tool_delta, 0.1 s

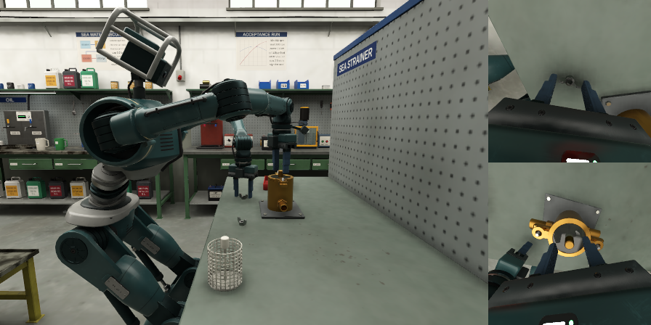R 127 163 891, 0 100 -1, 45 0 -89, 49. L -3 295 1028, 0 100 1, 92 0 -38, 49. Base. Camera 315, 0 16 99, 100 0 0

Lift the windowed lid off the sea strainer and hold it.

R500500509500500500500 L500500500500500500500 B500500500
